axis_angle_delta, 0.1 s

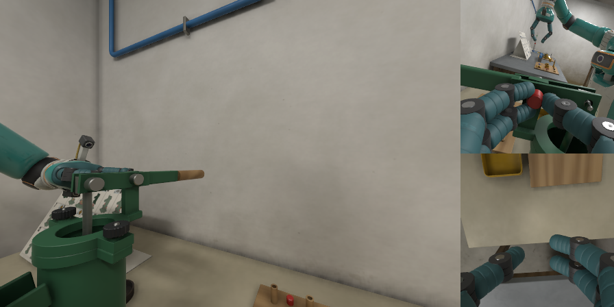R 402 -233 359, 0 2 -100, 100 -2 0, 24, tips 0 -21 146, 12 20 147, -12 20 147. L 367 341 313, 6 -100 1, -98 -6 20, 4, tips 0 12 144, 12 -11 146, -12 -8 146. Base. Head 25 0. Camera 190 38 356, 91 42 0, 42 -91 0

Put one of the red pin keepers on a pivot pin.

right gripper: 2.4; thumb: 0.0 0.0 -0.1; index: 0.0 0.0 0.0; middle: 0.0 0.0 0.0
left position: -0.1 -0.4 0.0; gripper: 0.0; thumb: 0.0 -0.9 -0.4; index: 0.0 0.8 -0.3; middle: 0.0 0.6 -0.2
head: -0.1 0.1
